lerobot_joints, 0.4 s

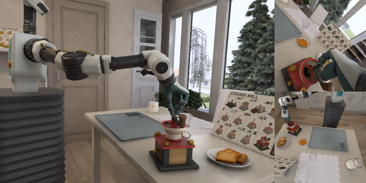R joints 21 76 59 89 -64 -38, 409 -724 967, 5 -4 -100, 100 5 5, 13, tips 15 31 124, 24 60 125, 6 58 125, -10 43 56, -22 42 50. Torso joints 327. Base. Camera -200 -1233 1143, 62 78 -12, 78 -62 3
{"j1.pos": 21.4, "j2.pos": 75.6, "j3.pos": 58.5, "j4.pos": 88.9, "j5.pos": -64.3, "j6.pos": -37.6, "grip.pos": 14, "thumb_x.pos": 15.4, "thumb_y.pos": 31.3, "thumb_z.pos": 123.9, "index_x.pos": 23.9, "index_y.pos": 60.3, "index_z.pos": 124.9, "middle_x.pos": 6.3, "middle_y.pos": 58.3, "middle_z.pos": 125.2, "ring_x.pos": -9.8, "ring_y.pos": 42.8, "ring_z.pos": 55.9, "little_x.pos": -21.9, "little_y.pos": 41.7, "little_z.pos": 50.5, "t1.pos": 327.2, "forward.pos": 0.0, "left.pos": 0.0, "turn_left.pos": 0.0}

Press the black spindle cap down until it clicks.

{"j1.pos": 21.6, "j2.pos": 75.8, "j3.pos": 58.6, "j4.pos": 89.0, "j5.pos": -64.7, "j6.pos": -37.4, "grip.pos": 0, "thumb_x.pos": 16.3, "thumb_y.pos": 46.7, "thumb_z.pos": 119.0, "index_x.pos": 22.5, "index_y.pos": 52.5, "index_z.pos": 122.3, "middle_x.pos": 5.8, "middle_y.pos": 51.3, "middle_z.pos": 122.3, "ring_x.pos": -10.0, "ring_y.pos": 42.3, "ring_z.pos": 56.0, "little_x.pos": -21.4, "little_y.pos": 41.5, "little_z.pos": 50.6, "t1.pos": 327.0, "forward.pos": 0.1, "left.pos": 0.0, "turn_left.pos": 0.0}
